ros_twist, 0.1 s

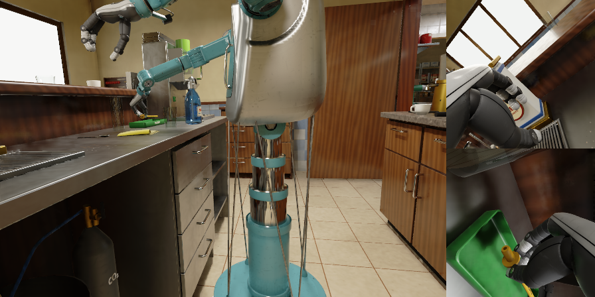R 609 -462 962, -19 -49 -85, 97 -25 -7, 4, tips 15 36 124, 21 54 125, 4 55 125. L 453 255 1163, 41 0 -91, -91 0 -41, 44, tips 15 -17 124, 21 -76 125, 4 -77 125. Base. Camera 129 944 1026, 4 -98 -18, -100 -3 -4

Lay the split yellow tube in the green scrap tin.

right_twist: {linear: {x: -0.001, y: -0.003, z: -0.088}, angular: {x: 0.00, y: 0.00, z: 0.00}}
right_gripper: {position: 0.000}
right_thumb: {thumb_x: 0.000, thumb_y: 0.000, thumb_z: 0.000}
right_index: {index_x: 0.000, index_y: 0.000, index_z: 0.000}
right_middle: {middle_x: 0.000, middle_y: 0.000, middle_z: 0.000}
left_twist: {linear: {x: 0.000, y: 0.000, z: 0.000}, angular: {x: 0.00, y: 0.00, z: 0.00}}
left_gripper: {position: 0.044}
left_thumb: {thumb_x: 0.000, thumb_y: 0.000, thumb_z: 0.000}
left_index: {index_x: 0.000, index_y: 0.000, index_z: 0.000}
left_middle: {middle_x: 0.000, middle_y: 0.000, middle_z: 0.000}
cmd_vel: {linear: {x: 0.000, y: 0.000}, angular: {z: 0.00}}
